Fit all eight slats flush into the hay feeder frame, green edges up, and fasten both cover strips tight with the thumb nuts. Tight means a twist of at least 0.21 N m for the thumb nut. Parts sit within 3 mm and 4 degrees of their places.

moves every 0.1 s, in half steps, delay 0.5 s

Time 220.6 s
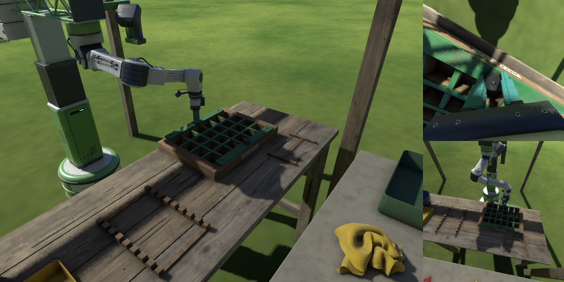C532 R476670572500600500520500598031e425586507

R500500500500604500500
R500500500500568500500
hold
hold
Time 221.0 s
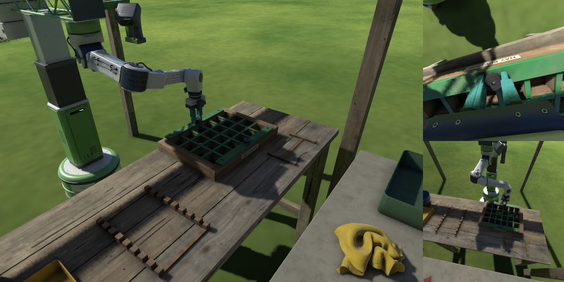C532 R476670572500600500578500563031e424589506

hold
R500500500500502500510
R500500500500504500508
R500498500
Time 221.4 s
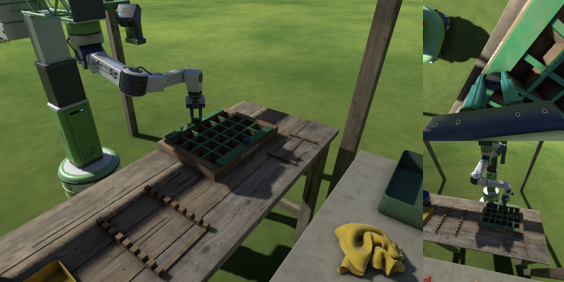C532 R476670572500600500600500498031e423593506

R500498500500494500500
R500498500500460500500e504486502
R500498500500422500500
R500498500500402500500e508476505
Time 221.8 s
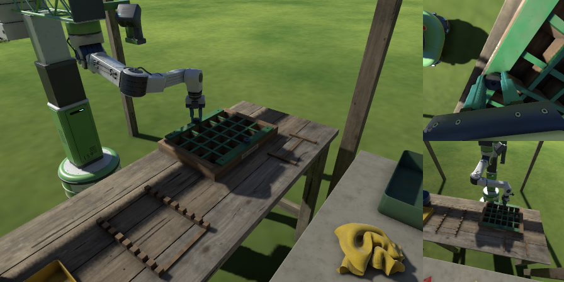C532 R476670572500600500600500497031e423593506

R498500500500400500500
R498500500500398500500e506480504
R500498502500398500500
R500500500500398500500e506480504
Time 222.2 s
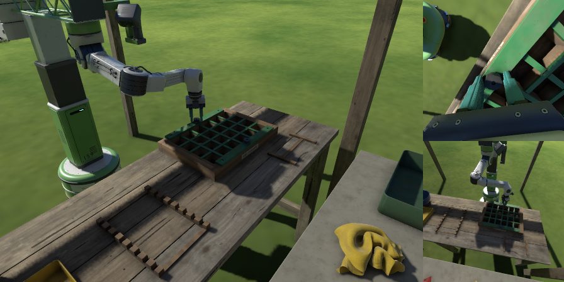C532 R476670571500600500599500515039e424592506

R500500500500398500500
R500498500500398500500e506480504
R500498502500404500461
R498500500500436500500
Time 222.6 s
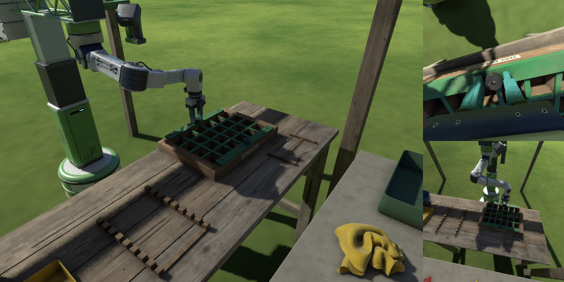C532 R476670572500600500557500582039e425587506

R498500500500472500500
hold
R500500500500504500500
R500500500500534500500
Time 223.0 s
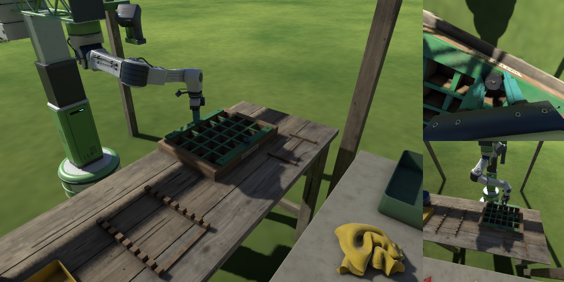C532 R476670572500600500497500600039e426584507

R500500500500564500500e500506500
R500500500500580500500
R500500500500582500500
R500500500500582500500e498510498
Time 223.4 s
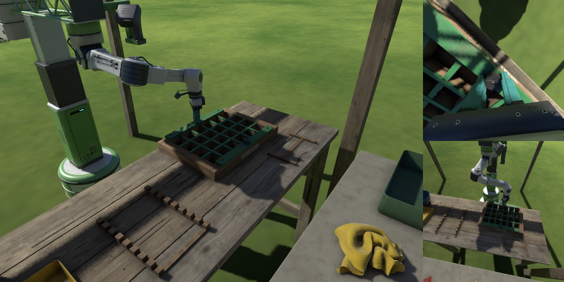C532 R476670572500600500477500597031e426583507

R500500500500578500500
R500500500500552500500
hold
hold
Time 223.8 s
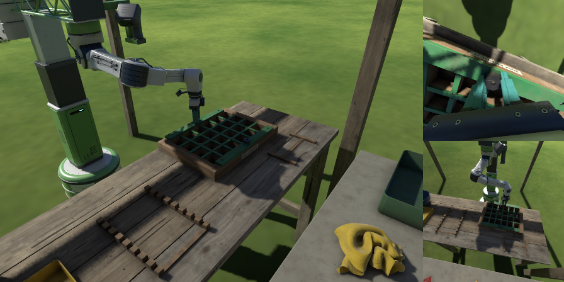C532 R476670572500600500521500598030e425585507

hold
R500500500500504500510
hold
hold
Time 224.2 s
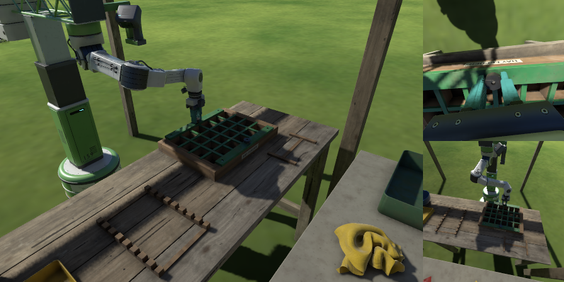C532 R476670572500600500559500581030e425587506

hold
hold
hold
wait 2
R498468500500500500540
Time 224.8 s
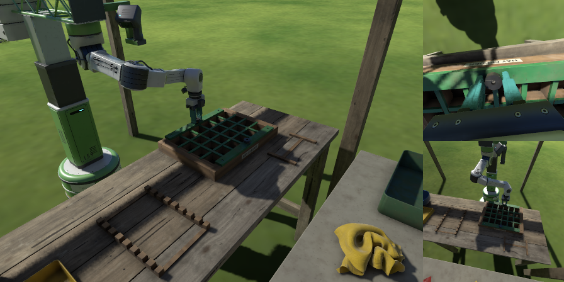C532 R476670571500600500560500580040e425587506

R498434500500500500540
R494408500500500500540e491442491
R488400499500500500540e488436493
R474398500500500500540e481430491
R458408501500500502540
R450428501500500502533
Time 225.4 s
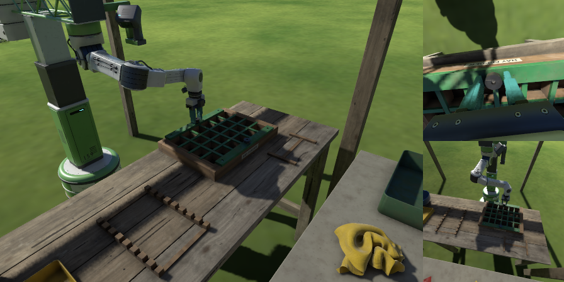C532 R476668572500600500560500580040e425586506

R452454501
R470480500
R488494499
hold
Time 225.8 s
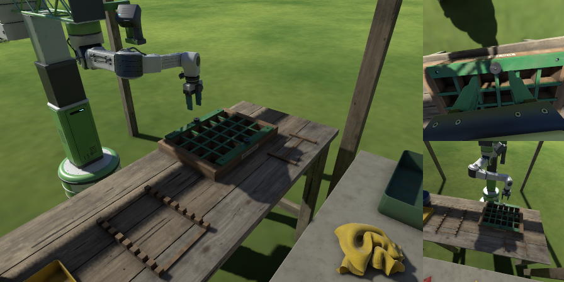C532 R473648572501600500560499580061e422574504

hold
hold
hold
hold
